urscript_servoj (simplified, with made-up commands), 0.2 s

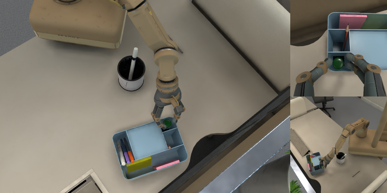R joints -54 64 67 143 -31 -20, 416 370 113, 54 20 -82, 45 -89 8, 25, tips 0 -19 122, 10 20 123, -10 21 123. Torso joints 449. Camera 651 285 958, -34 0 -94, -13 99 5
servoj([-0.9422, 1.1122, 1.1628, 2.4921, -0.5365, -0.3483])
rq_move(195)
set_thumb([0.000, -0.019, 0.122])
set_index([0.010, 0.020, 0.123])
set_middle([-0.010, 0.021, 0.123])
set_torso([0.449])

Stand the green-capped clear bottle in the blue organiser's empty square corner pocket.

servoj([-0.9423, 1.1082, 1.1629, 2.4987, -0.5400, -0.3537])
rq_move(193)
set_thumb([0.000, -0.020, 0.122])
set_index([0.010, 0.019, 0.123])
set_middle([-0.010, 0.020, 0.123])
